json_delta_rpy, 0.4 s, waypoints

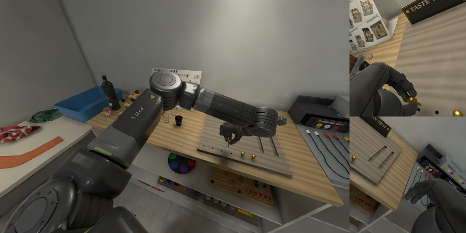R 401 -302 233, 9 3 -100, 96 26 9, 72, tips 15 3 125, 24 90 126, 6 90 125, -10 40 66, -21 39 59. L 529 80 94, 0 0 -100, -67 -74 0, 6, tips 16 -35 124, 24 -57 126, 7 -56 126, -10 -41 59, -21 -40 53. Base. Head 37 34. Camera 85 50 513, 63 50 -59, 60 -80 -3

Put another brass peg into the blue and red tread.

{"right": {"position": {"x": -0.1, "y": 0.4, "z": -0.3}, "rotation": {"roll": 0.0, "pitch": 0.2, "yaw": -0.4}, "thumb": {"thumb_x": 0.1, "thumb_y": 0.1, "thumb_z": 0.0}, "index": {"index_x": 0.0, "index_y": 0.2, "index_z": 0.0}, "middle": {"middle_x": 0.0, "middle_y": 0.2, "middle_z": 0.0}, "ring": {"ring_x": -0.1, "ring_y": 0.1, "ring_z": -0.8}, "little": {"little_x": -0.2, "little_y": -0.1, "little_z": -0.7}}, "left": {"position": {"x": 6.0, "y": 97.9, "z": 20.1}, "rotation": {"roll": -0.1, "pitch": 0.1, "yaw": 7.2}, "grip": 0.00, "thumb": {"thumb_x": 0.5, "thumb_y": -11.8, "thumb_z": -3.6}, "index": {"index_x": -1.1, "index_y": 3.9, "index_z": -1.9}, "middle": {"middle_x": -0.1, "middle_y": 5.6, "middle_z": -2.6}, "ring": {"ring_x": 0.0, "ring_y": -0.6, "ring_z": -1.5}, "little": {"little_x": 0.1, "little_y": -1.0, "little_z": -1.7}}, "base": {"forward": -0.1, "left": 0.1, "turn_left": 0.0}}
